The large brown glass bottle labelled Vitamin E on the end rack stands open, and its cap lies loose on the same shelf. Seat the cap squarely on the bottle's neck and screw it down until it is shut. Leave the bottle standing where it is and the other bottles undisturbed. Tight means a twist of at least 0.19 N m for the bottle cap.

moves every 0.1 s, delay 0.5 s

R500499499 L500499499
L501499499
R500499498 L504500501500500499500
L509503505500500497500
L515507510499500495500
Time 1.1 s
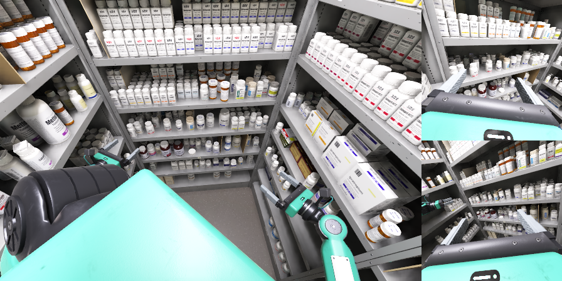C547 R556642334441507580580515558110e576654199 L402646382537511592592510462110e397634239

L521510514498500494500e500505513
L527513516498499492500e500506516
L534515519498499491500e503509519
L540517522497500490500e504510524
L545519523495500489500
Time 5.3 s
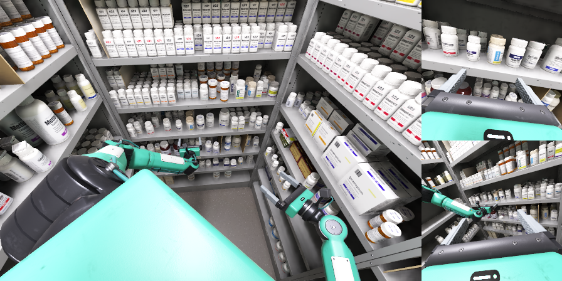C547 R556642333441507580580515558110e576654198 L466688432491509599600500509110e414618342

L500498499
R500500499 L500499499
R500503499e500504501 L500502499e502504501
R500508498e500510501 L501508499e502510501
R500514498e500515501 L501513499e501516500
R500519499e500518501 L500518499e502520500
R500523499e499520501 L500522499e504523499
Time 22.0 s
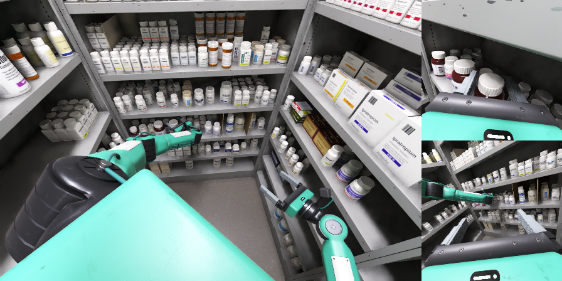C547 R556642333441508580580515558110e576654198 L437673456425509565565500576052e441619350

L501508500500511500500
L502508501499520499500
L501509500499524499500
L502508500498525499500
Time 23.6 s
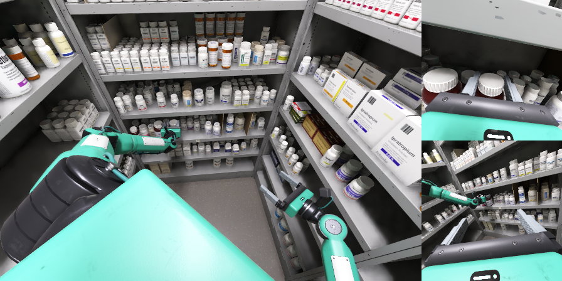C547 R556642334440507580580515558110e576654199 L440673457507506600600499493052e402603346

hold
L500503496
L500499496498501501514
hold
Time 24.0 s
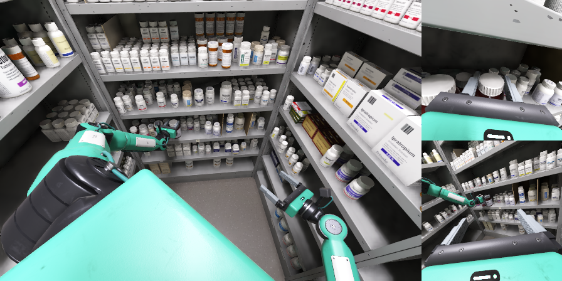C547 R556642334441507580580515558110e576654199 L440673457524507597597500476052e401602346

L501498498499500500500
hold
L500498499500498500500
L498498500500488500500
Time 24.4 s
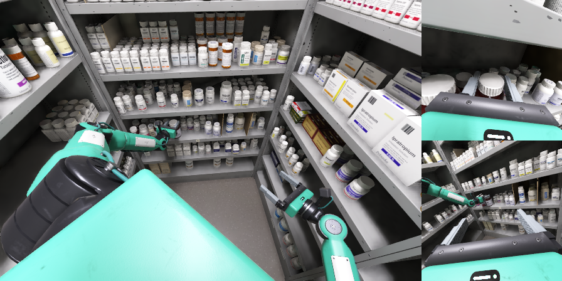C547 R556642334441508580580515558110e576654198 L440673456525508597597500475055e400601346

L498498500500477500500
L498499499500472500500
L498499499500471500500
L497499499500471500500
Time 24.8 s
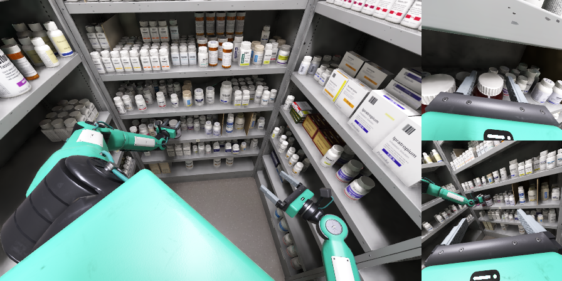C547 R556642333441507580580515558110e576654198 L440673456524508597597500476066e399600345

L497499499500471501500
L498498498500470501500
L498498497500471500500
L498498497500471500500
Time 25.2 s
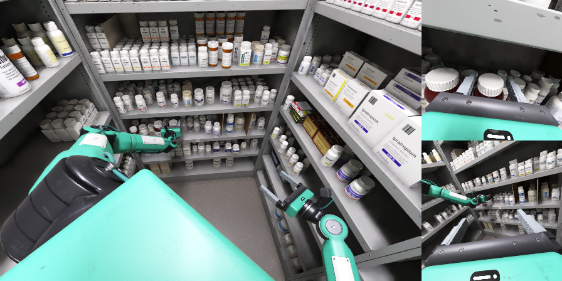C547 R556642333441507580580515558110e576654198 L439673456485508599599499515066e405607346

L499498497500473500474
L500498497501483500500
L500497498501494500500
hold
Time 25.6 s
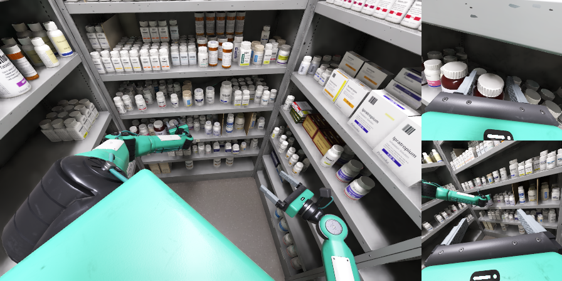C547 R556642333441508580580515558110e576654198 L438673456445509583583500556066e422616348

L500498499
L500503499
L501507499500502500500
L501508500500511500500
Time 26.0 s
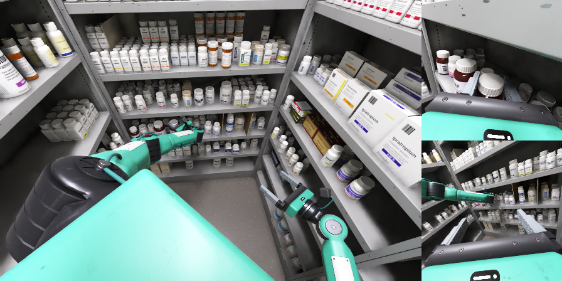C547 R555642333441507580580515558110e576654198 L437673455425509566566500575052e438619350

L502509500500521500500e458494494
L502509500499526499500
L502509499499526499500
L502509499499527499500
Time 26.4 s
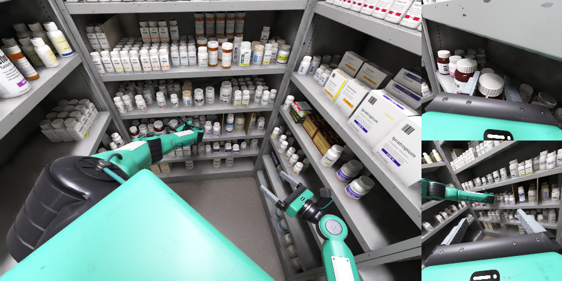C547 R555642334441507580580515558110e576654199 L437673456425509566566500575052e439620351

L502509499498526499500
L502509498498526500500
L503508498498527500500
L503508497498527500500
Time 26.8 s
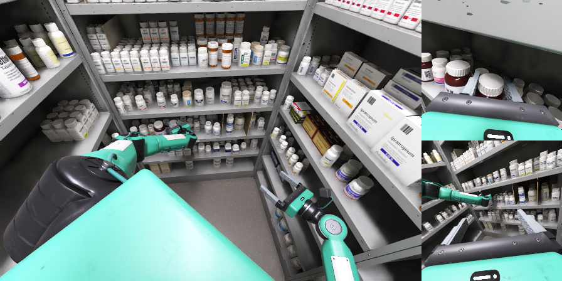C546 R556642334441507580580515558110e576654199 L438673457453507588588499547052e420615349

L503508496498526500500
L503508496498526500500
L502507495498524501500
L501503495497515501500
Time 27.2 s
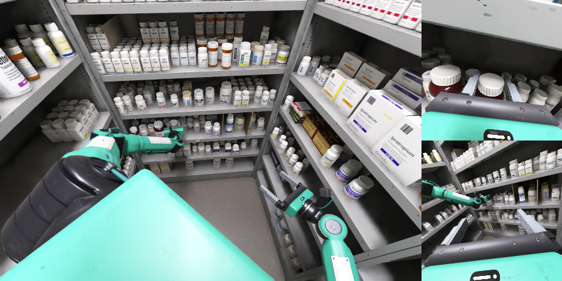C547 R556642334440507580580515558110e576654199 L439673458491506599600499509052e406607347

L500499496497505501514
hold
L500497498
hold
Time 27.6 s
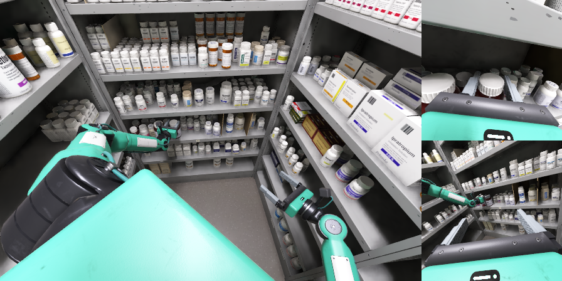C547 R556642334441507580580515558110e576654199 L440673457529506595596500471052e401602346

L500498499500498500500
L499498501500487500500
L498498501500475500500
L497499500500469500500e515516501
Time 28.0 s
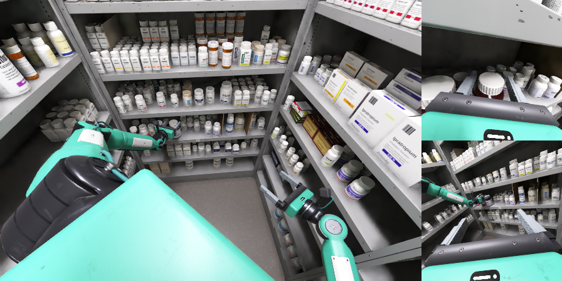C547 R556642333441508580580515558110e576654198 L441673456533509594594500467066e399600345

L497499499500468500500
L497499499500469501500
L497499499500469501500
L497498499500468500500
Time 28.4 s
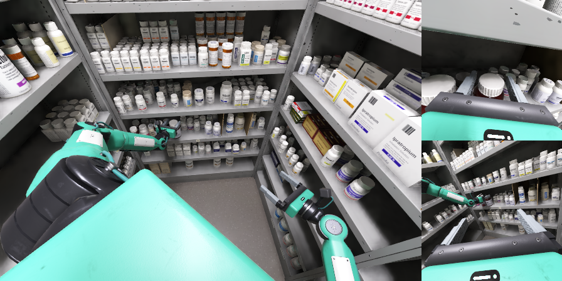C547 R556642333441507580580515558110e576654198 L440673456515508599599499485066e400602345

L497498497500468500500
L498498497501468500500
L499497497501470500475
L500497496500482500500
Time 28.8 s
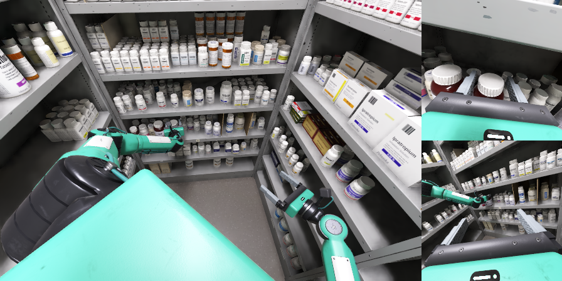C547 R556642333441508580580515558110e576654198 L438673456468509594595500532066e411611346

hold
hold
L500499499
L501503499500499501500
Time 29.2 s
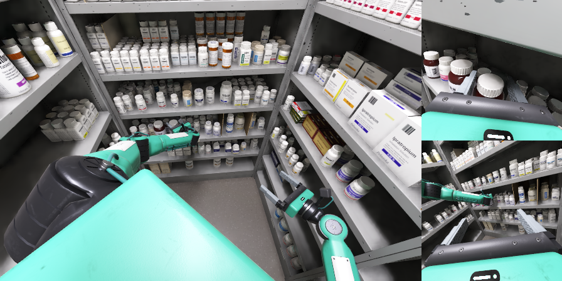C547 R556642333441508580580515558110e576654198 L437673456429509570570500571062e435619349

L501508500500501501500
L501509500500511500500
L501509500499521499500
L501509500498526499500
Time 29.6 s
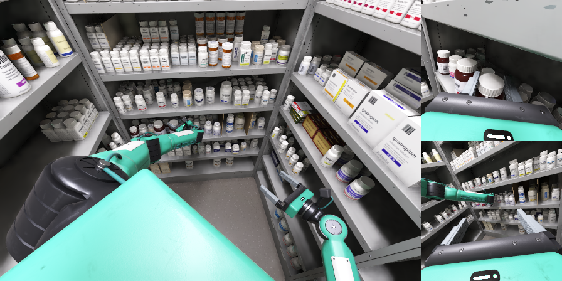C547 R556642333441507580580515558110e576654198 L437673455425509566566499575052e438619350

L501509499498526499500
L501509499498527499500
L502509499498526499500e467481497
L502509498498526500500
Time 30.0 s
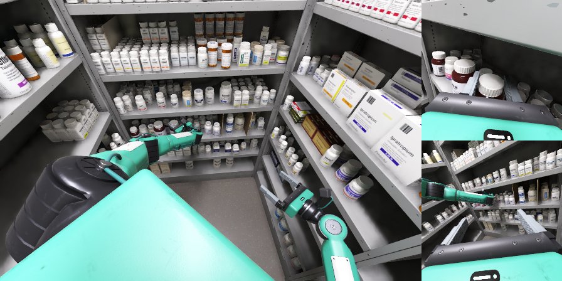C546 R555642334440507580580515558110e575654199 L437673457436507577577499564052e430619349

L502509498498527500500
L502509497498526500500
L502509497498526500500
L502509496498527500500
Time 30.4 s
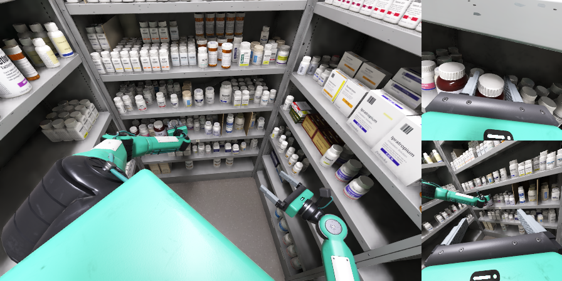C546 R556642334440507580580515558110e576654199 L438673457467507594594499534052e415614347

L502509495497525501500
L501509496497515501500
L500509496
hold
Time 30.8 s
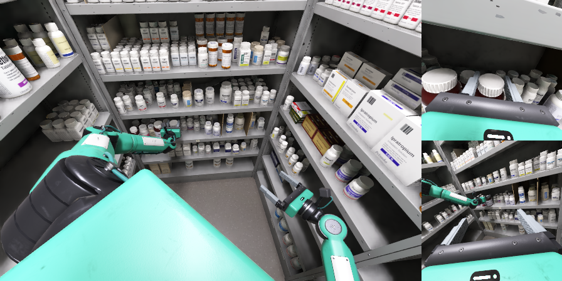C547 R556642334440507580580515558110e576654199 L440673458511506599599499489052e402604346

hold
L500504496
L500500496497500501514
L500499497
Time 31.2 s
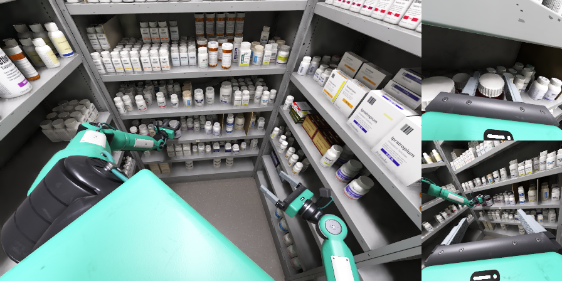C547 R556642334441507580580515558110e576654199 L441674457533506594594500467052e401602347

hold
L500496498
L500495498500499501500
L498487498500492500500
